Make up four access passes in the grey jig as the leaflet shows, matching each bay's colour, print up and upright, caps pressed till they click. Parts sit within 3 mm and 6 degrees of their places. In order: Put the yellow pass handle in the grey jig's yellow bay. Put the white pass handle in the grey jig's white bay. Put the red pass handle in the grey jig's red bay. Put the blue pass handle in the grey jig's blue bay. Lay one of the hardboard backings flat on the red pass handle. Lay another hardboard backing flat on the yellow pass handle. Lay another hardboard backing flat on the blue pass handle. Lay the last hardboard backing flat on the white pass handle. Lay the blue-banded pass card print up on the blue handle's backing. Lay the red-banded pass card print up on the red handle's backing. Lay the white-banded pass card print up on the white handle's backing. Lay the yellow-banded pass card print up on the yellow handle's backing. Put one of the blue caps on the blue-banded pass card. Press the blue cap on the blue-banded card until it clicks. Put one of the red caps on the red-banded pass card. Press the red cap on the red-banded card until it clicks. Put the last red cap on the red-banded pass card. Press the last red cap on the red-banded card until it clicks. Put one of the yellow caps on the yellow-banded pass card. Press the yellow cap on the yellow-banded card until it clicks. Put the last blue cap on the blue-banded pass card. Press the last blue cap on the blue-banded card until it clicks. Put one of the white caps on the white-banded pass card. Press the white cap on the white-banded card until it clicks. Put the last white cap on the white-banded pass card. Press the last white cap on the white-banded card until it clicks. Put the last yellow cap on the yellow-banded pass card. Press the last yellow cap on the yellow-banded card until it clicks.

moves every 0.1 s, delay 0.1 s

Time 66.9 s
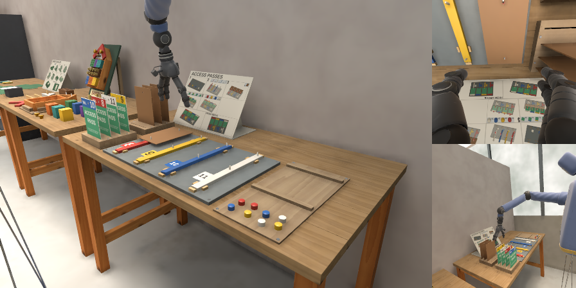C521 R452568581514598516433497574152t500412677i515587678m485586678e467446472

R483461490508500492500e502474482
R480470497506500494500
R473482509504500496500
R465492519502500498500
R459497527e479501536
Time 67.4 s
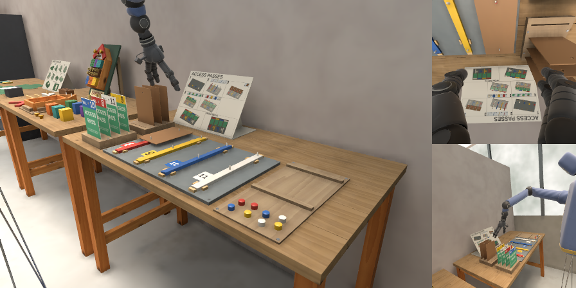C521 R441552580526592529433495574152t500412677i515587678m485586678e466432466

R456500531e474501541
R454501532e472504542
R454501531e472506540
R459500529e473507536
R465501526e475507531
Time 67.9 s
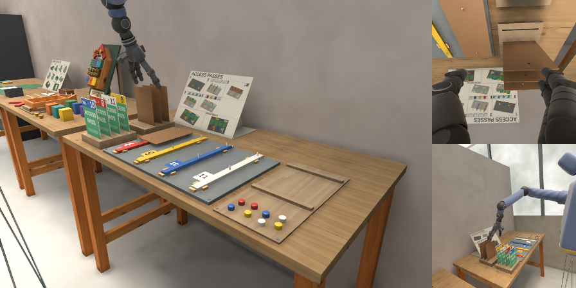C521 R418553596526592529433496574152t500412677i515587678m485586678e452432487

R474501520
R483500514
R491499506
hold
R499498500
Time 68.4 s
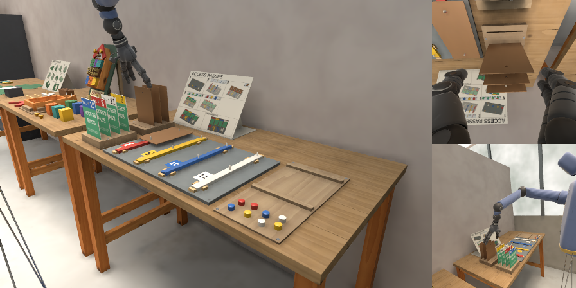C521 R409554604526592529433496574152t500412677i515587678m485586678e443434497

hold
R498499500
hold
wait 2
R500504503
R502510506501500499500
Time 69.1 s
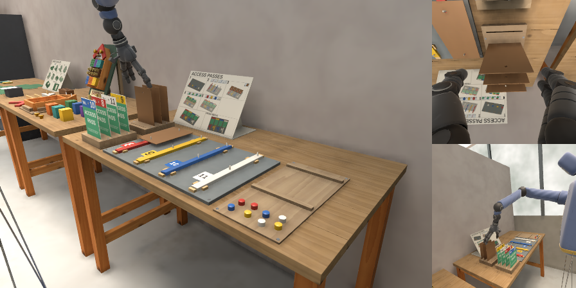C521 R409554604526592529433496574152t500412677i515587678m485586678e443434497

R503515509
R503517510501500499500
R503516509
R502511506
R500505503
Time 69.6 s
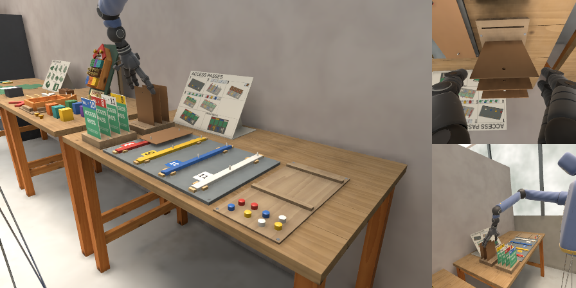C521 R411562609527592530433496574152t500412677i515587678m485586678e442440500

hold
hold
Rt500505500i500495500m500496500
Rt500513500i500488500m500488500
Ri500488500
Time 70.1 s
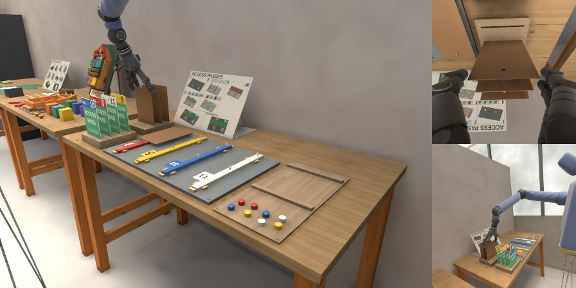C521 R411563609527591530433495574146t500415677i515584678m485584678e442442501

Rt500509500i500489500m500489500
Rt500496501i500500501m500503500
Rt500498502i500498502m500504501
hold
Rt500506500i500494500m500496500
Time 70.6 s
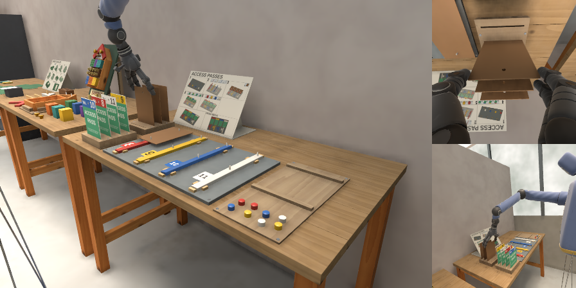C521 R411563610527591530433495574137t500419678i515578679m485578679e442442501

Ri500495500
R499499500i500495500
Rt500503501
R498497500i500494501
R498492500e499494499
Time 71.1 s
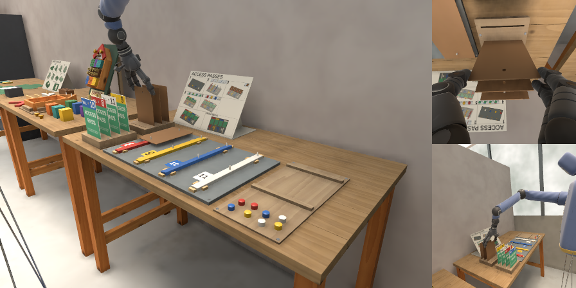C521 R412563610527591530433495574132t500421677i515577678m485573679e442442501

R499486500t500505501i500493501m500499500
R498478500
R498474500
R499477500
R499485500
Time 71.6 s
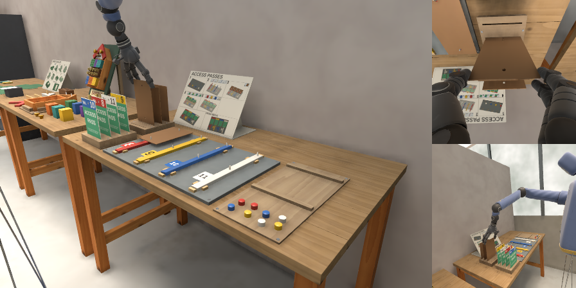C521 R411554610527591530433495574131t500421677i515577678m485572679e442436499

R498491500
hold
hold
hold
hold
